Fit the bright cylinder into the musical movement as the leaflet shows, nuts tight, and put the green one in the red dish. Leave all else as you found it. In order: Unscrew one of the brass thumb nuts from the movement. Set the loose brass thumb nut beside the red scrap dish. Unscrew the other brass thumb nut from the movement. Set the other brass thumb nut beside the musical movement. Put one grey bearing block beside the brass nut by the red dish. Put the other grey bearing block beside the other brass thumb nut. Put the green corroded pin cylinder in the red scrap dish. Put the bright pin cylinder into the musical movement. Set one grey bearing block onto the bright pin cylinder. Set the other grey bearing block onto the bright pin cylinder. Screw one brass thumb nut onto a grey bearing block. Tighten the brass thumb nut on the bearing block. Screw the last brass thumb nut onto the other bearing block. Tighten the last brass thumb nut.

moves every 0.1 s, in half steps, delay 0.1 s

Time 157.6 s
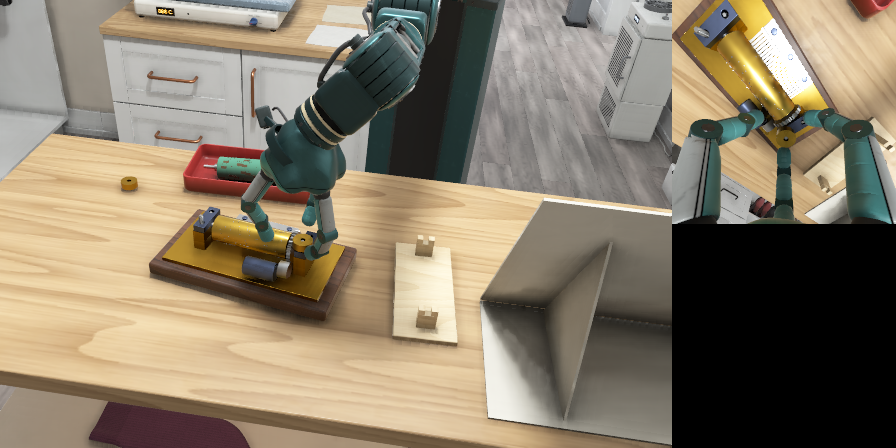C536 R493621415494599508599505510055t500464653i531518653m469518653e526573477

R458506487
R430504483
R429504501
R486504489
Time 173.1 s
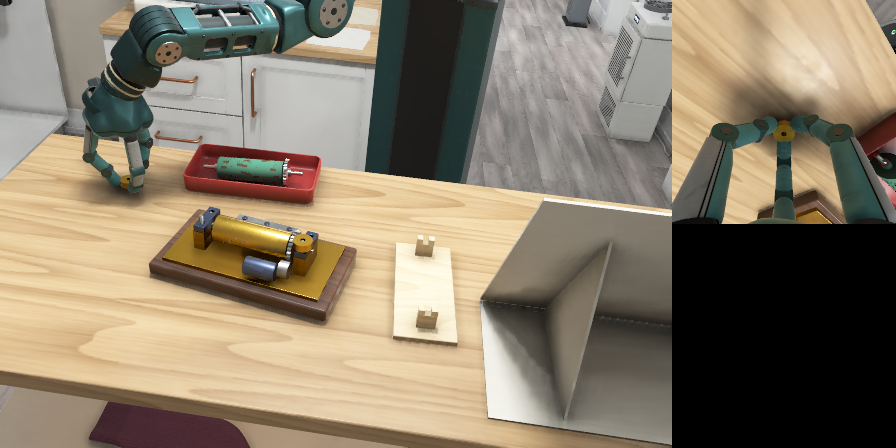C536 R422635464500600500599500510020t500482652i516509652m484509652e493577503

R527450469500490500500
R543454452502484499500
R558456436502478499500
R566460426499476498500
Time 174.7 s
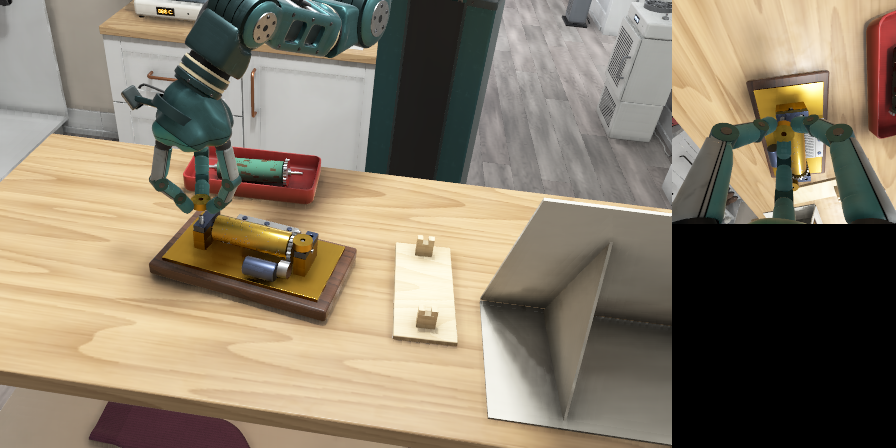C536 R458616422501600500583499556020t500482652i516509652m484509652e507574486

hold
R498512496
R498522496
R499526498
R500524500499504503500
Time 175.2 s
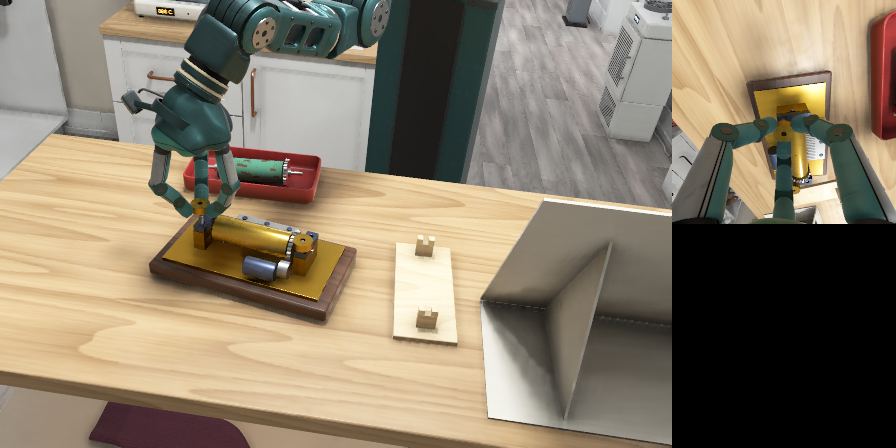C536 R458618421501600500583499556020t500482652i516509652m484509652e507574486

R500516500499528503500
R500508500500556500500
R499504498500570500500
R499504498500574500500
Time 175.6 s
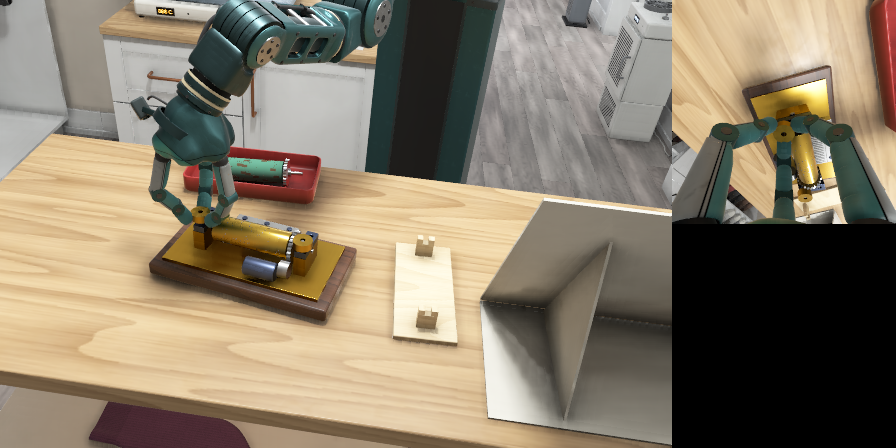C536 R458621421500600500595500533020t500482652i516509652m484509652e508572483

R499504498500574500500
R499504498502568499500
R499504498503544501500
R499504498501518502500
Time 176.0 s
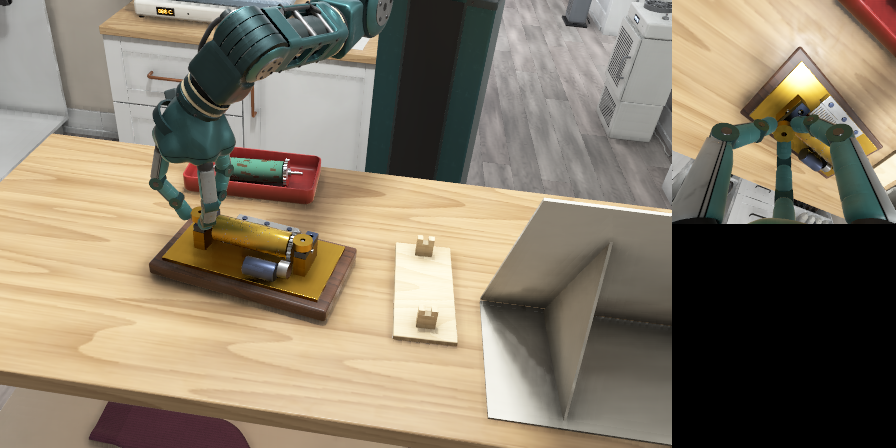C536 R458621421500600500599500483020t500482652i516509652m484509652e506565476

hold
hold
Rt500506498i492495496m509494496
Rt500502499i497498499m503498499
Rt500499500i501500500m499500500
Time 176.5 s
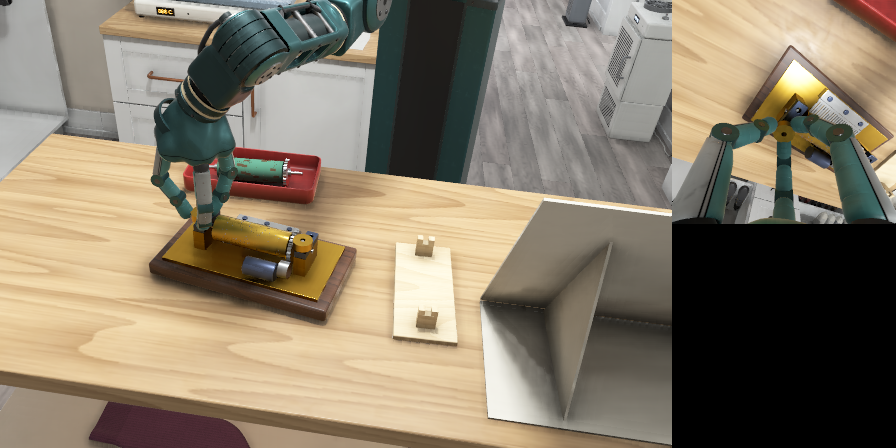C536 R458621421499600500598501480022t500481652i517510653m483510653e507565476

Rt500499500m499501500
Rt500498500i501501500m498501500
Rt500498500i502501500m498501500
Rt500494500i505503500m495503500
Rt500489500i511506499m491505500
Rt500486500i513507500m488507500
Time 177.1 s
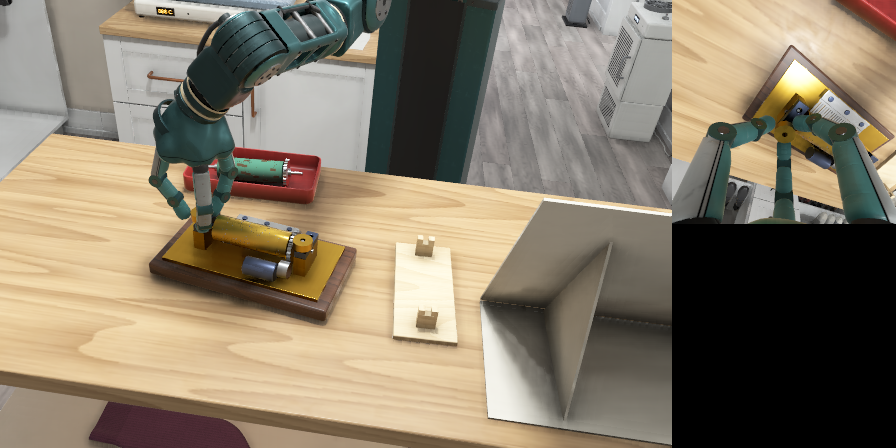C536 R458621421499600500598501480028t500478652i519511653m481511653e507565476

Ri509505500
Ri505503500
hold
R500502500500492500500
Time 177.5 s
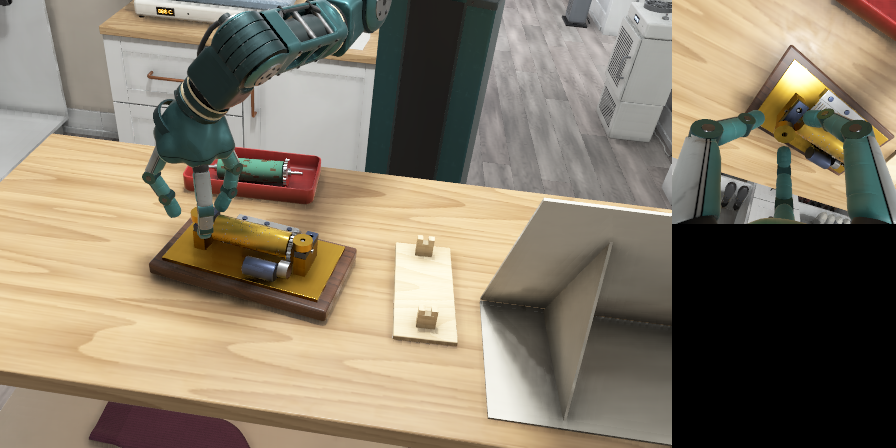C536 R458621421499600500598501480054t500464652i531518652m469518653e507565476

R500502500501456497500
R505502497500424496500
R528500480501440488500
R547498468502476481500
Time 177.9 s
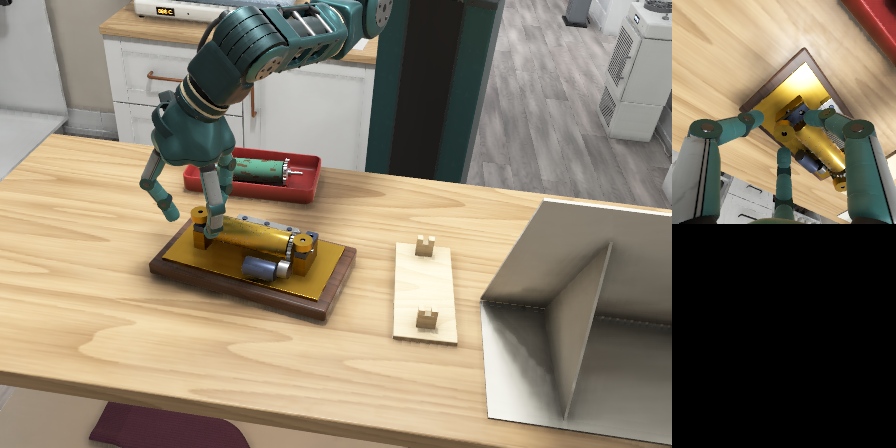C536 R459621421502600501599498515055t500464652i531518652m469518653e507569480

R530498501502496486500
R501504548501500493500
R509502569
R527502565
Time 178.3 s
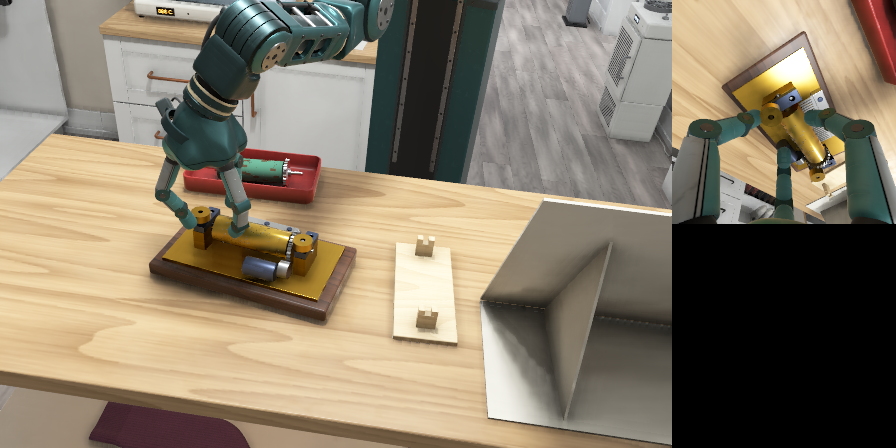C536 R464620422510600501598490520059t500459653i531518652m469518653e508574484

R497504521t500508499
R453504472t500506499
R475504434t500501500
R523506429
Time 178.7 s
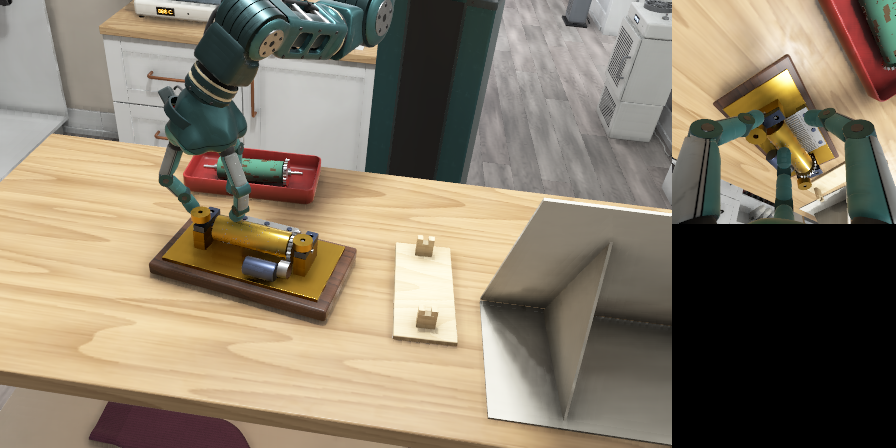C536 R461620425511599502598489519055t500465652i531518652m469518653e506569481

R526504481
R503500543
R511498573
R528500567
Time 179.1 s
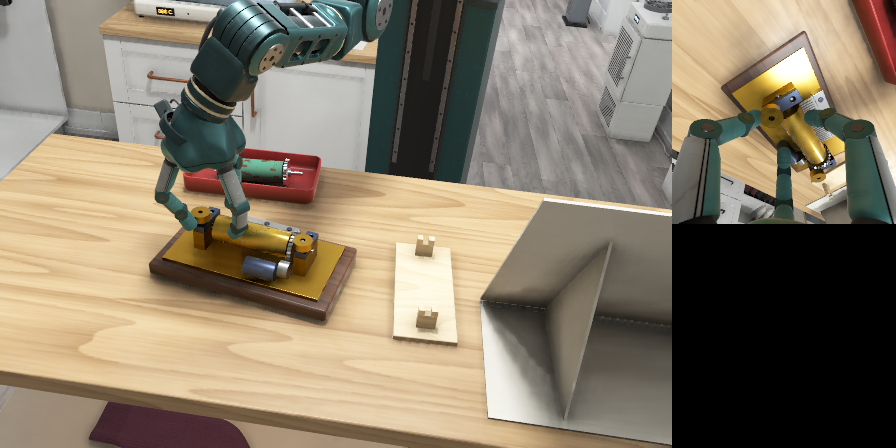C536 R464620420510599501597490520058t500461653i531518652m469518653e507571481

R496504520t500509499
R452506470t500505499
R474504433t500501500
R523506429t500499500
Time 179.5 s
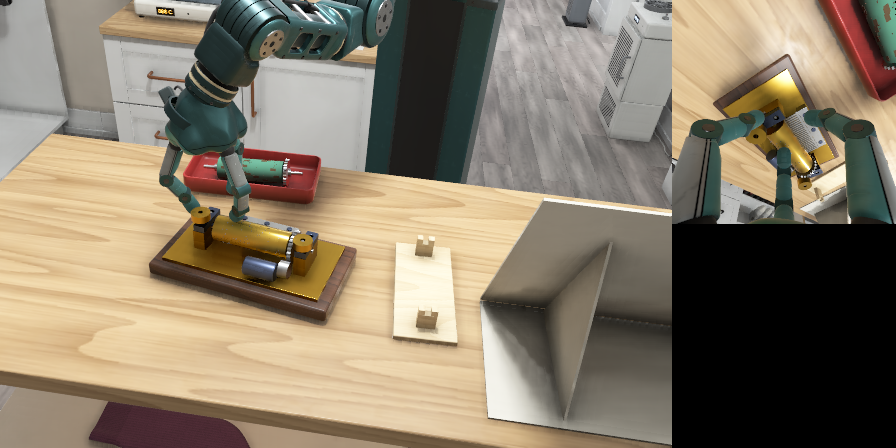C536 R461620424511599502598489519055t500465652i531518652m469518653e506570481

R524502481
R504500545
R511498573
R529502564t500504499
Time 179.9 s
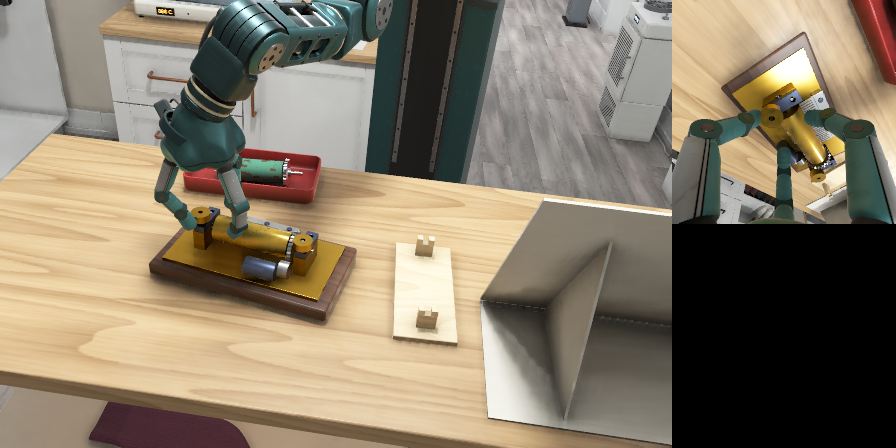C536 R464620421510599501598490520058t500460653i531518652m469518653e507571481

R495504518t500508498
R452504470t500505499
R472504434t500501500
R524506430
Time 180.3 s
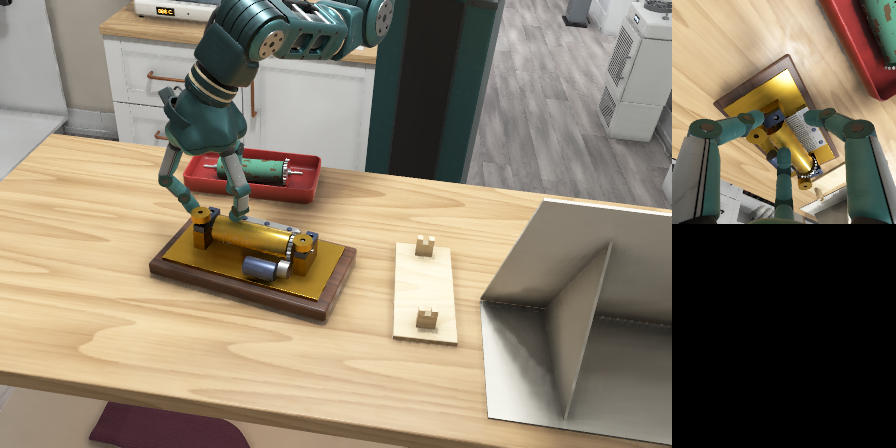C536 R462620426510599502598490519055t500465652i531518652m469518653e507573484

R526502481
R503500543
R510498571
R528502567
